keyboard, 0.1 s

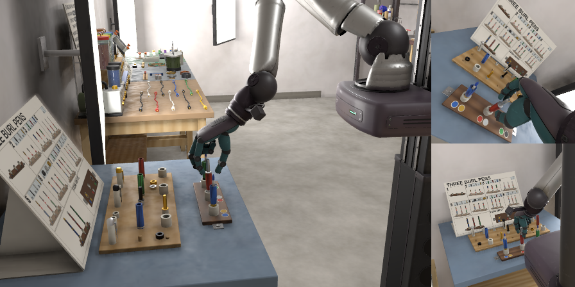R -20 418 1044, -8 100 1, -99 -8 -14, 26, tips 15 27 124, 23 67 125, 6 69 125, -10 40 65, -21 39 60. Base. Camera 514, 0 32 95, 100 1 0

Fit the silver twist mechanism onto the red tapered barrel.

> r12 middle 0 -3 0
